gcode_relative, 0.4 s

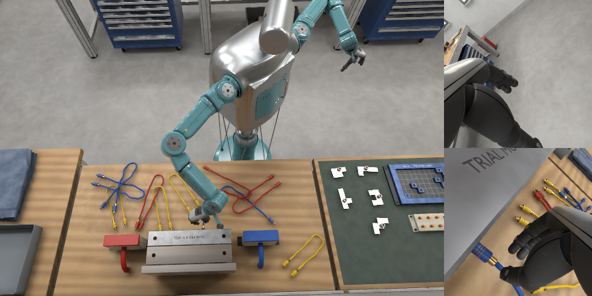R 301 -625 105, 13 4 -99, -66 -74 -12, 23, tips 15 28 124, 21 64 126, 4 67 126. L 269 500 239, 0 0 -100, -34 -94 0, 96, tips 15 12 123, 21 -106 124, 4 -106 125. Base. Camera 581 -735 1354, -35 31 -89, 69 73 -2

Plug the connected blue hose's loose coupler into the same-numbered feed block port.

T1 G91 G1 X-26.8 Y45.8 Z55.1 A-3.9 B4.6 C13.5 S28.5
T1 M100 (index) -0.1 1.0 0.0
